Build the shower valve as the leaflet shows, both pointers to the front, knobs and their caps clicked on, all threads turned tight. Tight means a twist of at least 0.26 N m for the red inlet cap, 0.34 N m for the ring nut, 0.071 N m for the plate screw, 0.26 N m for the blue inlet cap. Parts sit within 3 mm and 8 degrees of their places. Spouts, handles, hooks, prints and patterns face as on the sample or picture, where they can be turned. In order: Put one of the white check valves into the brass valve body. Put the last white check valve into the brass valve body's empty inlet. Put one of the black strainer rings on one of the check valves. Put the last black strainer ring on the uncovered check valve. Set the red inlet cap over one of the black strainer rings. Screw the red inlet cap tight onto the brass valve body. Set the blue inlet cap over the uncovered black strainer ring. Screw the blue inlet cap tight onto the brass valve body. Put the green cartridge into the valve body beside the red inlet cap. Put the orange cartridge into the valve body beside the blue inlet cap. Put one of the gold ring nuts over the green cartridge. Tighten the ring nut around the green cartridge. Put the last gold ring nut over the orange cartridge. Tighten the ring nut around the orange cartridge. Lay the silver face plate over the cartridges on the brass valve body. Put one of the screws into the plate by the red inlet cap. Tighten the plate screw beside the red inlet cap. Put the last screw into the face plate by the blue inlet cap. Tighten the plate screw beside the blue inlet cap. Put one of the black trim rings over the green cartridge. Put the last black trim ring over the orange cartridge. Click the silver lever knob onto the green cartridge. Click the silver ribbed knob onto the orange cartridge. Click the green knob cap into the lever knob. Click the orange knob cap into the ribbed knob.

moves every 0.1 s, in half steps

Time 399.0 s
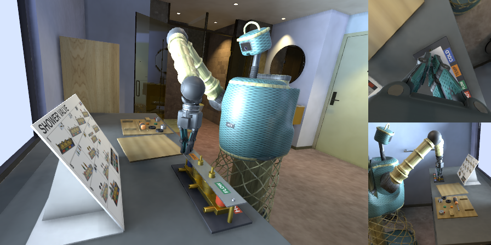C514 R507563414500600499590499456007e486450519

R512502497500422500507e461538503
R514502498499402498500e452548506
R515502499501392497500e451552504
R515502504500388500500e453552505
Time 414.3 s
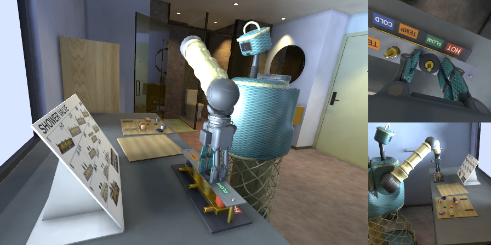C514 R525563373501600498541498409053e506465485

hold
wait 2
R499484503
R498464505
R494444516
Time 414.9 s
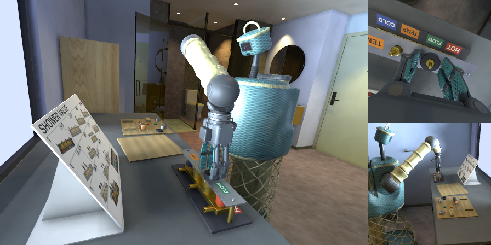C514 R525559373501600498541498409053e507463486

R489434532500498500500e489462537
R477440562e470454561
R462458592502496499500e458448583
R457482608502496499500e451452592
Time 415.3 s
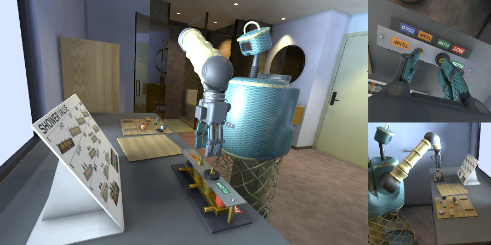C514 R521548383500600498542498409053e501452499

R456500615500496500500e449460596
R455514617502496499500e450468598
R453518618502496499500e451476597
R455518617502496499500e454480598
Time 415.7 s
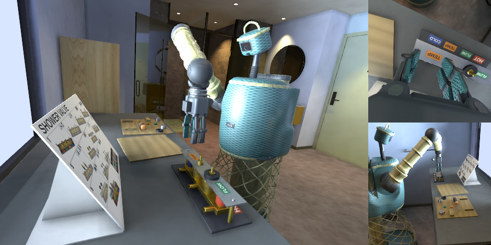C514 R510549411501600498545498411053e490445521

R454518616503496501500e458484596
R454516616503494501500e461486599
R454518616e462492601
R455518617502496499500e466496603
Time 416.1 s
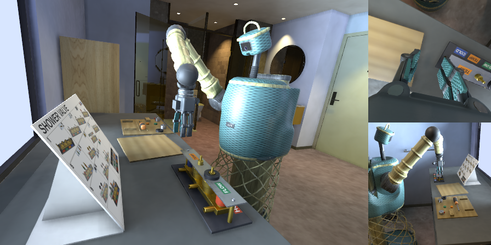C514 R500553437500600498548498413053e481442543

R456518617502496499500e469500606
R456518617502496499500e470504608
R454518616502496499500e474508611
R454518616503496501500e479512612
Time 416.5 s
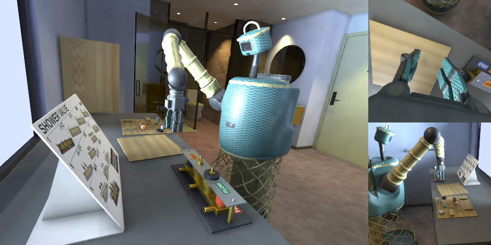C514 R490557463501600498551498414053e474442568

R454518616503496501500e482518615
R456518615503496501500e484522619
R456516615503496501500e488528621
R454518616502494499500e494534625
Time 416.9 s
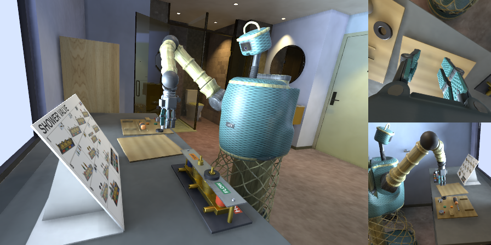C514 R480561488501600498554498416053e470448595

R455520613502496499505e498540625
R457522608501496502500e502544619
R463524598503496501500e504546605
R471528578503496501500e503544581
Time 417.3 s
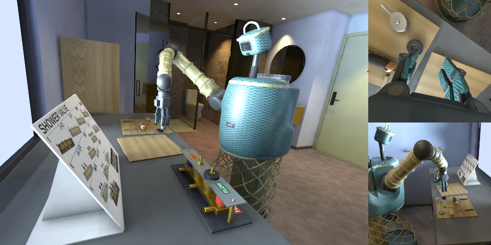C514 R471565511501600498557497418058e470458622

R477530558503496501500e501538557
R485526534503496501500
R493522517
R498514505
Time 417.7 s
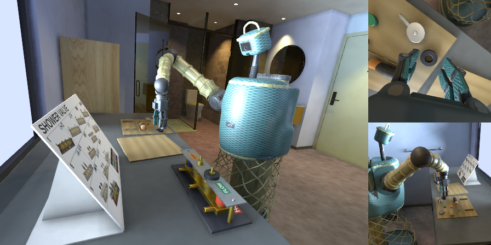C514 R467571520501600498559498419058e470464630

hold
hold
hold
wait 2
R501498497
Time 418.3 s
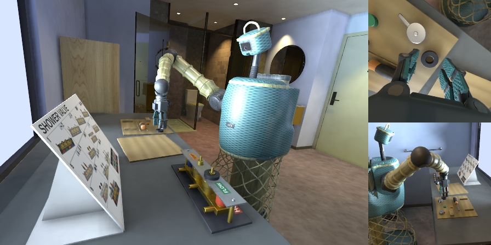C514 R467572521501600499559499419058e470464630

hold
hold
hold
R500506500
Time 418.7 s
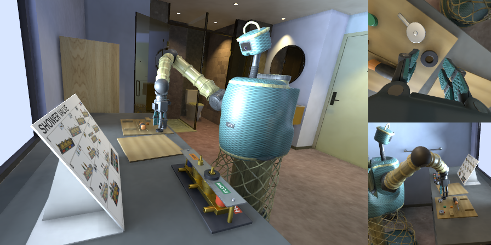C514 R467572520501600499559499419058e470464630

R500512500
R500520500
R500526500
R500524500
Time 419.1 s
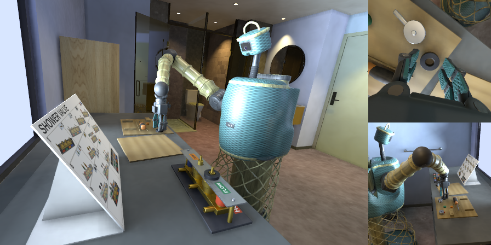C514 R467577520501600499559499419058e469465628

R500518500e491510495
R502510499
R500506500
hold
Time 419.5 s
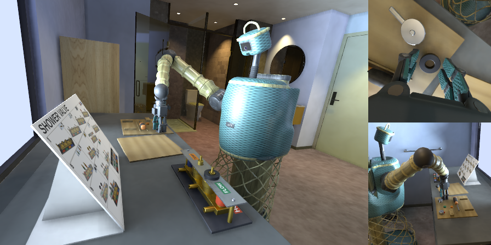C514 R467579520501600499559499419058e467466627

hold
R502500499500498500483
hold
hold
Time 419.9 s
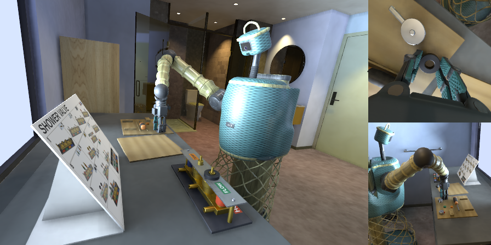C514 R467579520501600499560499420044e467466627

hold
hold
R500498500501500502496
hold
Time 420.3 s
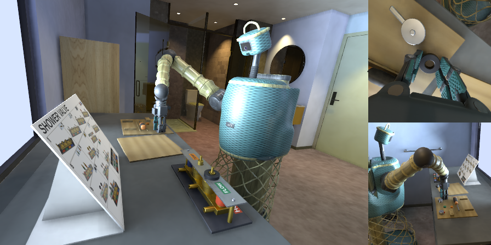C514 R467579520500600499560499420043e467466627

hold
hold
R505486491
R510472480
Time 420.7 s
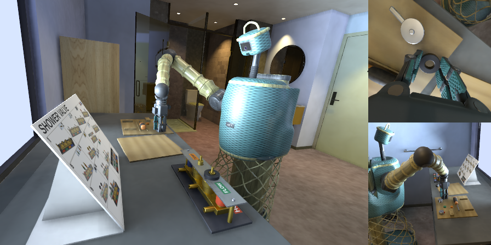C514 R467577519500600499560499420043e468465626

R518466458500502500500e501474466
R525466437e497466439
R532468415500502500500e497456411
R542470398e498454390
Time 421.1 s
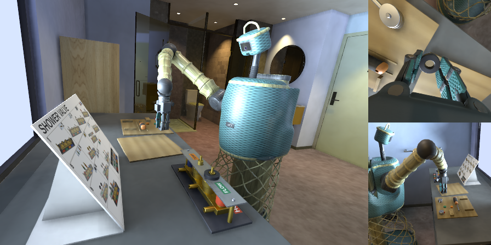C514 R472571507500600500558500419043e468457612

R544472390499504498500e501458382
R545474387497504499500e504464380
R546476384497504499500e507470381
R546476384e512476383
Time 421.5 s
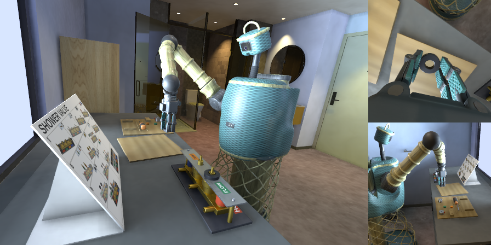C514 R484564479500600500556500417043e469448585

R546476384497502499500e517480388
R544476385498504501500e519486388
R544476383e523490391
R546476384497502499500e526494394
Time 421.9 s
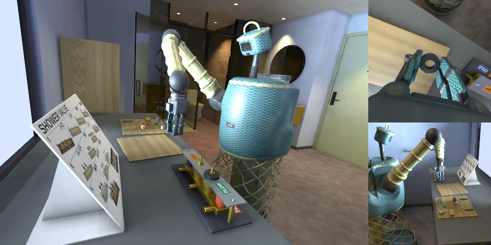C514 R494559453500600500554500416043e474444560

R546476384497504499500e530496397
R544476385e531502398
R544476385498502501500e534506401
R544476385498504501500e537510402
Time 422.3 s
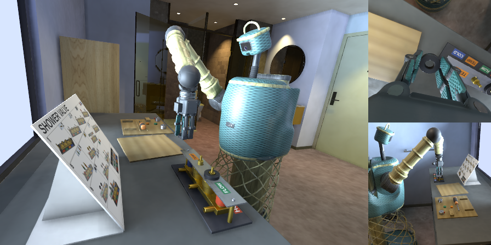C514 R504553428500600500552500415043e481444537

R546476384e540512403
R544476385497502499500e541516407
R541482391497504499500e543520410
R539488401498504501500e542522417
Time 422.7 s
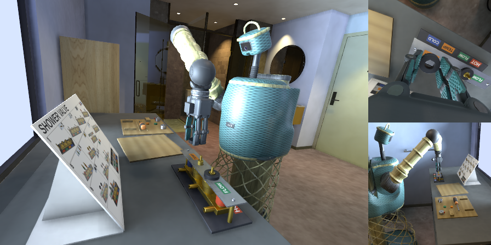C514 R514548404500600499550499414043e491448516

R531498418e535524430
R523506438498502501500e527522445
R512514461498504501500
R507516481
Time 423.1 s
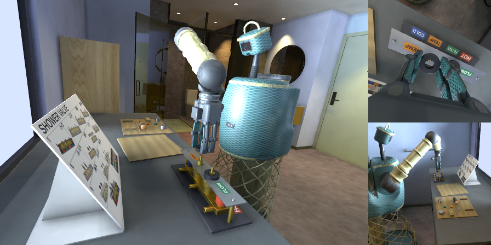C514 R519550392500600499548500412043e497452503

R504512494
hold
hold
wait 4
R498500501
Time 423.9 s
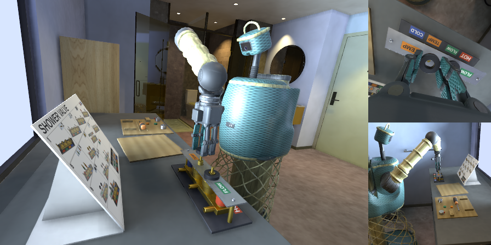C514 R519551391500600499548499412043e498453502

hold
hold
hold
R498504501
R496512502499500498500
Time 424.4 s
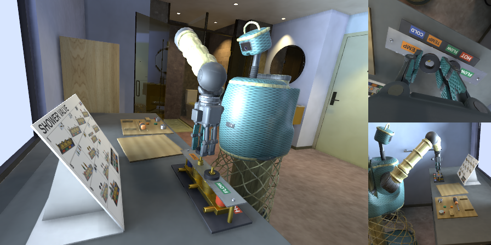C514 R518552391500600499548499412043e497453502

R498518501
R499522503
R501526502
R500530500e493514490
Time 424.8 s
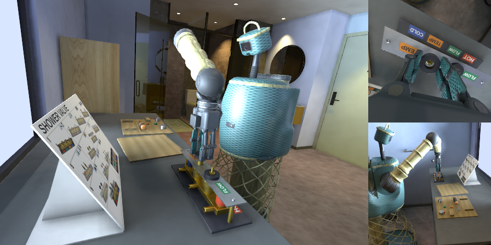C514 R518557392501600499548498412043e496455501

R500528500e493516490
R500522500
R502514499
R502508499
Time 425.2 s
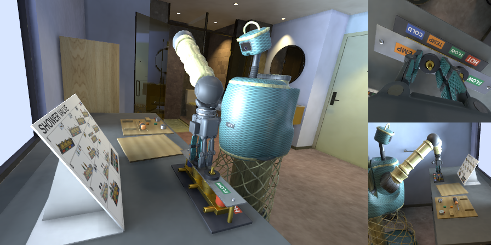C514 R518562391501600499548498412043e495457500

R500506500
hold
hold
R500500500500500500510
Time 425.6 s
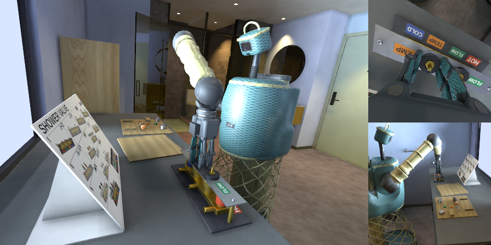C514 R518562391500600499548498412043e496457500

hold
hold
hold
hold
hold
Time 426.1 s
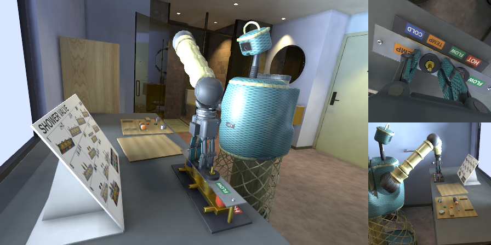C514 R518562391501600499548499412053e495457499

R501482502
R498462505
R495442518500496500500e494476529
R489434537500490500500e483472548
